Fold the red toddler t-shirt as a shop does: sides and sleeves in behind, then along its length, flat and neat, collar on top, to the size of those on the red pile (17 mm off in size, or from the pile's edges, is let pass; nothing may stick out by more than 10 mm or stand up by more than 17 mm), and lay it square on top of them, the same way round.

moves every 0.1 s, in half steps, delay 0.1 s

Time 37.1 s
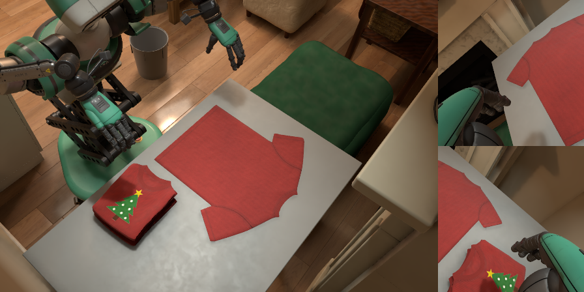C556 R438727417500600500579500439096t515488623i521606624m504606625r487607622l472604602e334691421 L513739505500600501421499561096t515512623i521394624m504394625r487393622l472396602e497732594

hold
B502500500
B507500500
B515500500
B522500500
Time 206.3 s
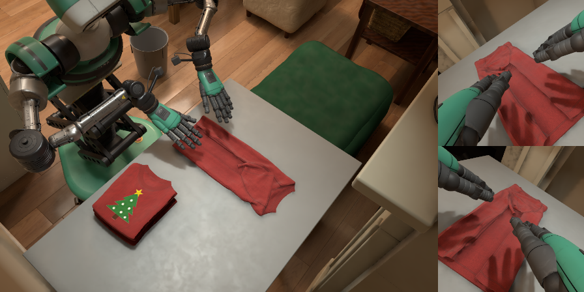C556 R476772453512598516585498447030t556604574i527644597m504653602r483645597l460623585e383734403 L499772479486598486438502578029t555396574i527356597m504347602r482355598l460377585e499736590

Lt521551532i496521519m500523517r502511511l502503504
Lt497577544i496528521m500532518r503520516l505506508
Lt452590537i496527516m500532513r504530518l509513513
Lt442569519m500522507r503526513l509513512
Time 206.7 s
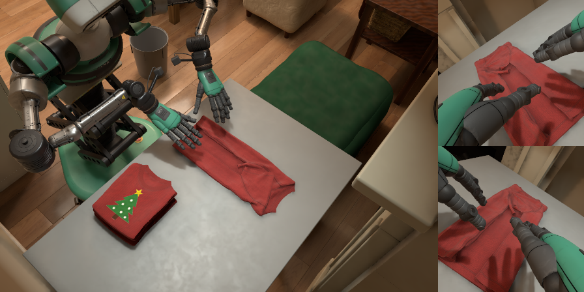C556 R476772453512598516585498447030t556604574i527644597m504653602r483645597l460623585e383734403 L499772479486598486438502578074t560472621i522385620m504380622r486376615l466384593e499736590

Lt457539503i499509504m500514504r502517507l505509507
Lt480516497m500507502l502505504
Lt493506498l501503502
Ri500502498 Ll502503502
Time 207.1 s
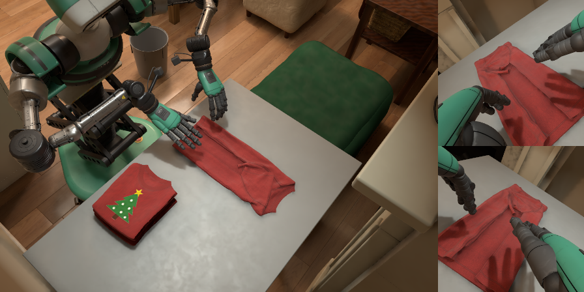C556 R476772453512598516585498447030t556604574i527644597m504653602r483645597l460623585e383734403 L499772479485598486438502578096t516511623i521394624m504393625r487393621l471394601e499736590

Rt504497501i500499500
Rt520478513i498490510m500492507r500497503l500499501
Rt520449531i496476520m500481515r502488511l502496505
Rt496422544i495469521m500468519r504475519l506491510
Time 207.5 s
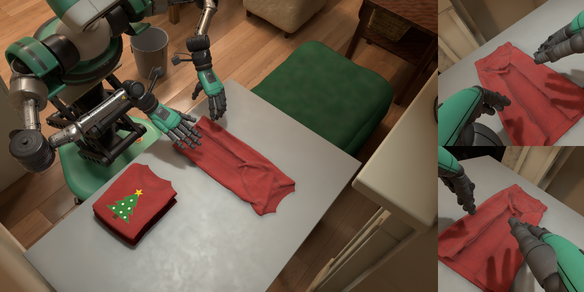C556 R476772453512598516585498447034t568593582i526636606m504649606r483643599l460622586e383734403 L499772479486598486438502578096t515512623i521394624m504393625r487393622l472396602e499736590

Rt452411537i497479512m500463515r504470519l510485514
Rt446436520i498488505m500473508r503478512l508489510
Rt456466504m500486503r501486506
Rt480483497l502495503
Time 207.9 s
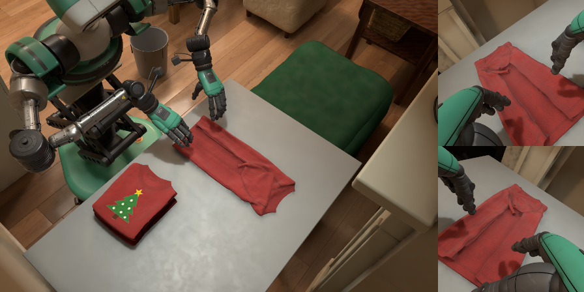C556 R476772453512598516585498447092t529500626i521604625m504609625r487612620l470608600e383734403 L499772479486598486438502578096t515512623i521394624m504393625r487393622l472396602e499736590

Rt491495499i500501500m500498501r500496501 Lt500498501r500501500
R502502500t497505500i500496500m500493500r500493500l501496503 L500502498t500488502i500506501m500506500r500506500l500504502
R504506498498502498500t499513500i500490500m500488500r500488500l501494503 L500506498498500498500t500483501i500511501m500512500r500512500l500508504
R506510495t500512500i500488500m500489500r500489500l501490504 L500510498i500512501m500512500r500512500
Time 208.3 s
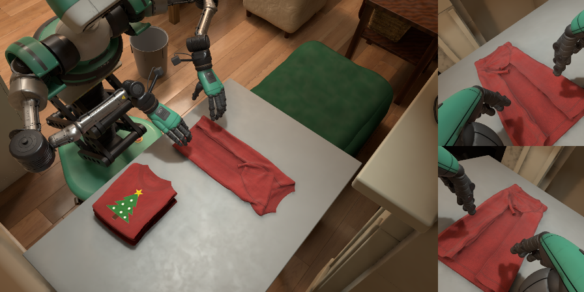C556 R476773453513598516585497447085t515498625i521597626m504600625r487601622l472600605e383734403 L499773478486598485438503578086t516502625i521401626m504400625r488400622l472400604e499736590

R504512496498500496500t500510500i500490500m500488500r500489500l501492503 L500512500496498496500t499490500i500512500m500512500r500512500
R504512498498500496500t500511500i500489500m500488500r500489500l500493503 L500512498496498496500t499490500i500511500m500512500r500512500l500506503
R504512498496502496500t500513500i500489500m500488500r500489500l500491502 L500512498498500496500t500486500i500511500m500512500r500512500l501510503
R506512495496502496500t500512500i500490500m500488500r500489500l500486501 L500514498498500496500t500487500i500511500m500512500r500512500l501514502
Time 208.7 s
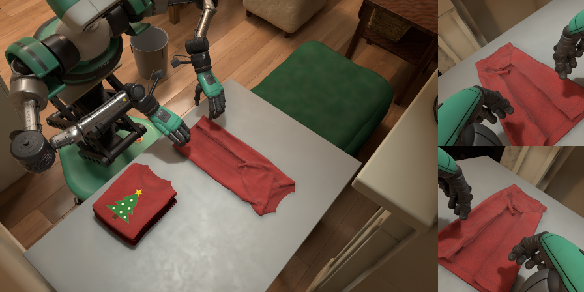C556 R477775452515598514584494446056t515512625i521582626m504585625r487586622l473589609e383735403 L499775478488598483437506578057t515487625i521416626m505415625r488415622l472408608e498737591

R506514495495502494500t500510500i500489500m500488500r500488500l500488500 L500516498495500494500t500490500i500511500m499512500r500512500l500514501
R506516495t500509500i500488500m500488500r500488500l500491499 L500516498495498494500t500491500i500512500m499512500r500512500l500512500
R504518498497500494500t500498500i500498500m500499500l500494500 L500516500496498496500t500501500i500502500m500501500r500506500l500508500
R504518498495502494500t500509498i500494499m500497499r500492500l500493500 L500516500496498496500t501490498i500506499m500503499r500505500l500508500
